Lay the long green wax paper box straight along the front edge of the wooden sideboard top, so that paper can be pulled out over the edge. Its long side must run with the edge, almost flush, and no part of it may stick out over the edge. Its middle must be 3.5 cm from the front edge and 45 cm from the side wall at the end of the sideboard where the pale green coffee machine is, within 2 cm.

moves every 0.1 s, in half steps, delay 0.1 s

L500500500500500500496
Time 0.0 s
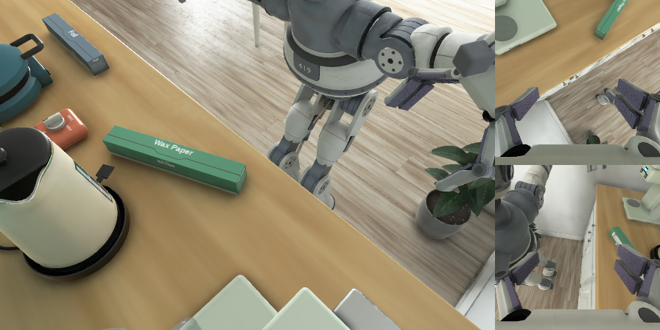C554 R478580426555561443435489425120e437585512 L551588326453588501481489598120e618584354

L482504505499504502500
L453508514499508504492e484496489
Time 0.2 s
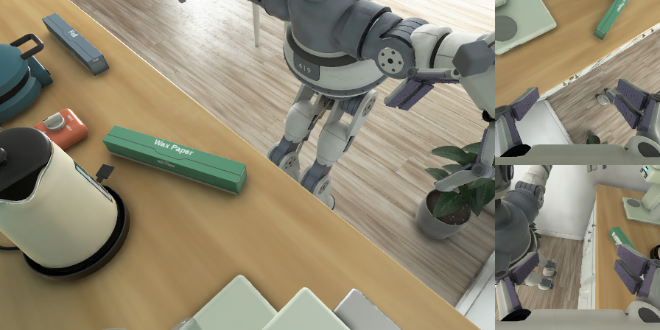C554 R478580426555561443435489425120e437585512 L550588327452588501482489598120e618584354

L421514524498512506500e477490487
L400518531498516506488e467486485
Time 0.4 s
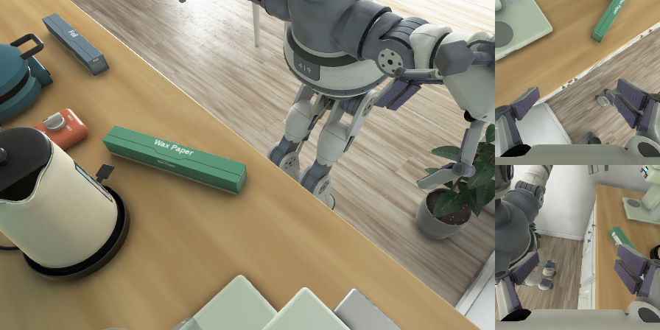C554 R478580426555561443435489425120e437585512 L545589328451587502485490598114e617584353

L393520533498518508500
L390520532497518510496
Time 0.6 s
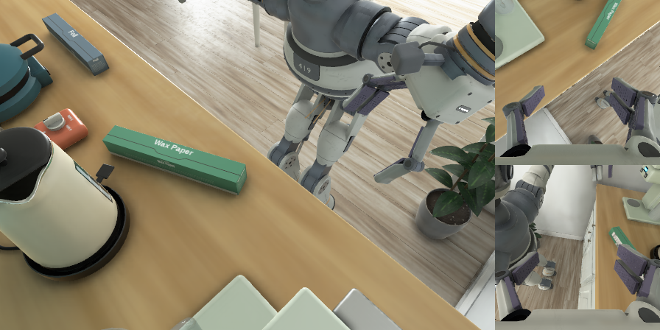C554 R478580426555561443435489425120e437585512 L535591331451587504491490599107e614582352

L389520534497516510500
L389522534497516510496
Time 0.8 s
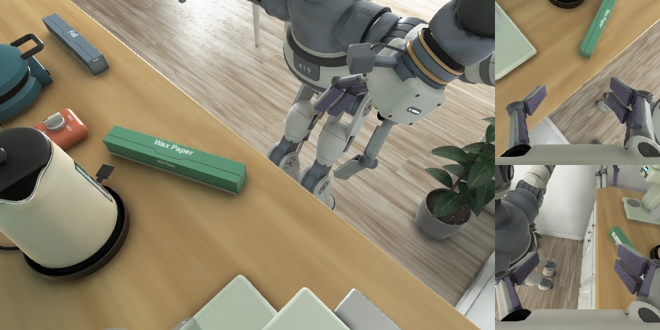C554 R478580426555561443435489425120e437585512 L524593334449586506497491600103e609579350

L391522534497516510500
L391524534497516510496
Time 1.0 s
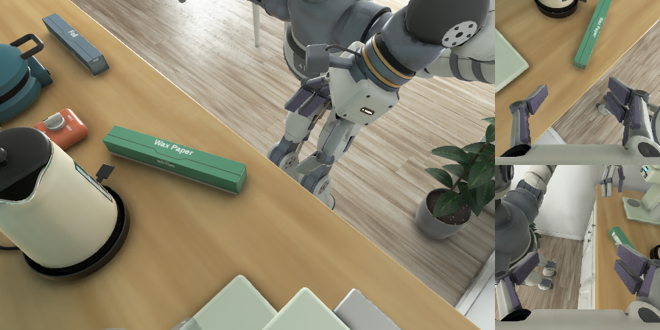C554 R478580426555561443435489425120e437585512 L513596338447585508503492600099e604576349

L389526534499516510500
L389526534499516510496
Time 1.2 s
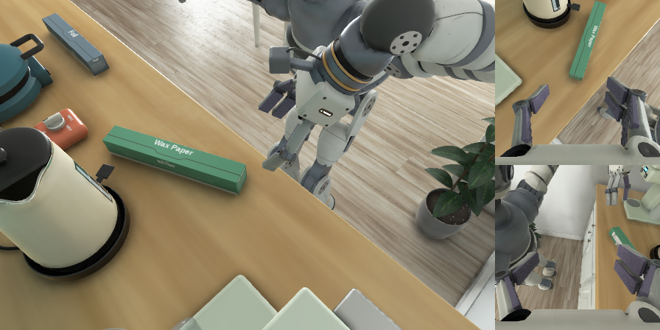C554 R478580426555561443435489425120e437585512 L502598341446584510508493599095e597573348

L392528532497518510500e422484495
L392530532497518512496e418500490
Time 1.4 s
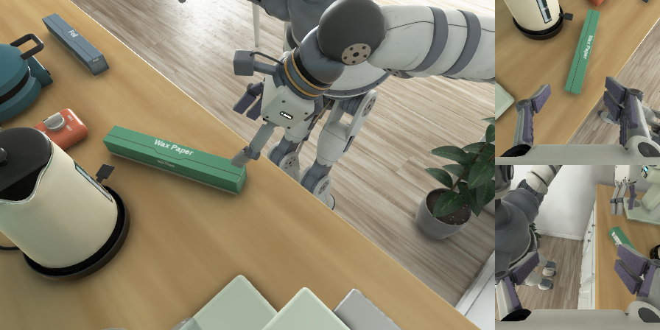C554 R478580426555561443435489425120e437585512 L490601345445582513514494599091e589572347

L393534535497520512500e414514487
L395540534497522512496
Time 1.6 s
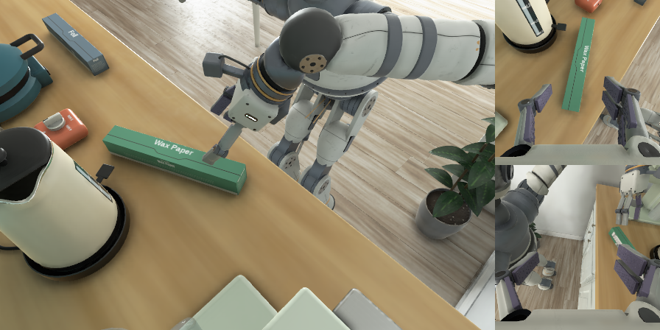C554 R478580426555561443435489425120e437585512 L480604348443581516521495598086e580571347

L411542530497524512500
L432540523496522514500
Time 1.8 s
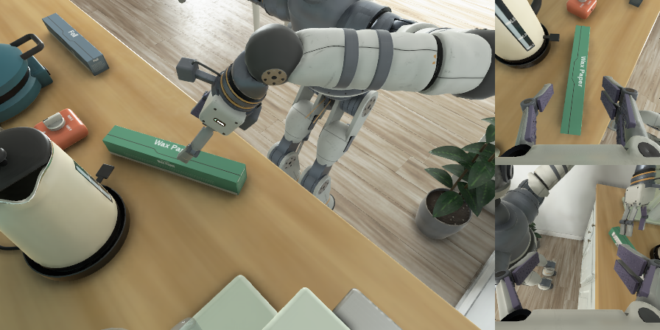C554 R478580426555561443435489425120e437585512 L467609352442579521531497595082e567574345

L459528514497516512500
L482514505
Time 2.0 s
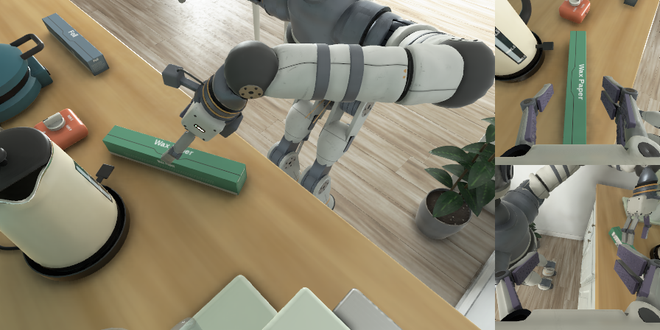C554 R478580426555561443435489425120e437585512 L463612354441577524536499593082e565575345

hold
hold
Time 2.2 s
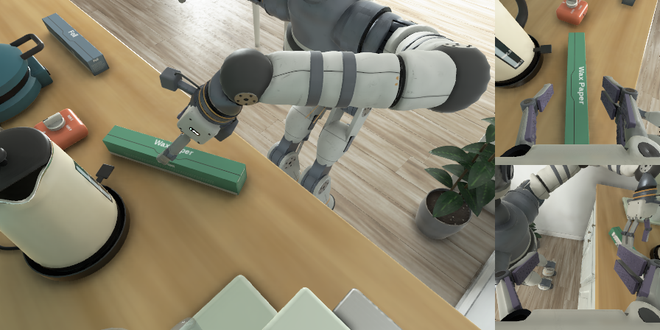C554 R478580426555561443435489425120e437585512 L462613354441577524538500592082e563577344

hold
L489526503
L477552508
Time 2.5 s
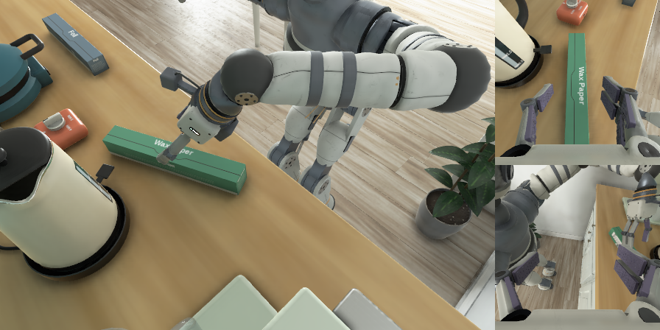C554 R478580426555561443435489425120e437585512 L462613354440576524538500593082e563577344

L472566511502502499500
L475558510502502501460
